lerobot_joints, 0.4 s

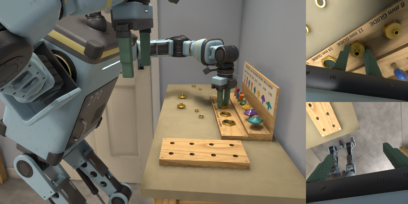R joints 152 59 -80 119 -54 113 -111, 349 -275 301, 1 -1 -100, 0 -100 1, 110. L joints 116 45 -89 94 89 -90 -168, 546 252 37, -1 0 -100, 61 79 0, 33. Torso joints 387. Base. Camera 509 -751 396, -25 91 -33, 97 25 -4
{"right_j1.pos": 152.2, "right_j2.pos": 59.1, "right_j3.pos": -80.2, "right_j4.pos": 119.1, "right_j5.pos": -53.9, "right_j6.pos": 113.5, "right_j7.pos": -110.9, "right_grip.pos": 100, "left_j1.pos": 116.5, "left_j2.pos": 44.9, "left_j3.pos": -89.4, "left_j4.pos": 94.3, "left_j5.pos": 88.7, "left_j6.pos": -89.6, "left_j7.pos": -168.4, "left_grip.pos": 30, "t1.pos": 387.0, "forward.pos": 0.0, "left.pos": 0.0, "turn_left.pos": 0.0}

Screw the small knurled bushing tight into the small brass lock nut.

{"right_j1.pos": 152.2, "right_j2.pos": 59.1, "right_j3.pos": -80.2, "right_j4.pos": 119.1, "right_j5.pos": -53.9, "right_j6.pos": 113.5, "right_j7.pos": -110.9, "right_grip.pos": 100, "left_j1.pos": 116.4, "left_j2.pos": 45.0, "left_j3.pos": -89.4, "left_j4.pos": 94.5, "left_j5.pos": 88.6, "left_j6.pos": -89.4, "left_j7.pos": -168.7, "left_grip.pos": 39, "t1.pos": 386.9, "forward.pos": 0.0, "left.pos": -0.2, "turn_left.pos": 0.0}
